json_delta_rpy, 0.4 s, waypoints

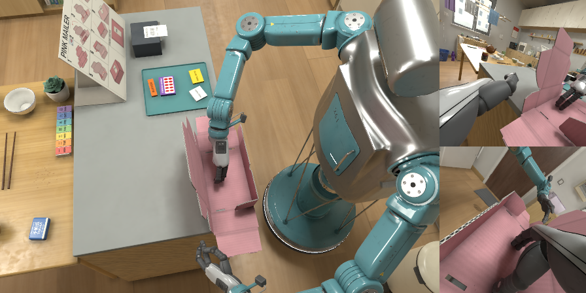R 497 -29 838, 13 -1 -99, 8 100 0, 80, tips 15 -1 124, 21 94 126, 4 94 125. L 536 246 868, -27 -82 -51, -95 31 0, 2, tips 54 -89 70, 22 -106 124, 5 -107 125. Base. Camera 612 421 1907, -11 -44 -89, -98 18 4

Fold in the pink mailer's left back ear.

{"right": {"position": {"x": -4.4, "y": -3.7, "z": -13.8}, "rotation": {"roll": -2.8, "pitch": 0.8, "yaw": 0.6}, "grip": 0.80, "thumb": {"thumb_x": 0.5, "thumb_y": -0.3, "thumb_z": 0.0}, "index": {"index_x": 3.2, "index_y": -4.7, "index_z": 1.0}, "middle": {"middle_x": -0.1, "middle_y": 0.0, "middle_z": 0.0}}, "left": {"position": {"x": -22.2, "y": -47.9, "z": -22.2}, "rotation": {"roll": -0.6, "pitch": 0.5, "yaw": -1.2}, "grip": 0.01, "thumb": {"thumb_x": -1.0, "thumb_y": 0.0, "thumb_z": 0.0}, "index": {"index_x": 0.0, "index_y": -0.1, "index_z": 0.3}, "middle": {"middle_x": -0.1, "middle_y": -0.1, "middle_z": 0.0}}, "base": {"forward": 0.2, "left": 0.0, "turn_left": 0.0}}
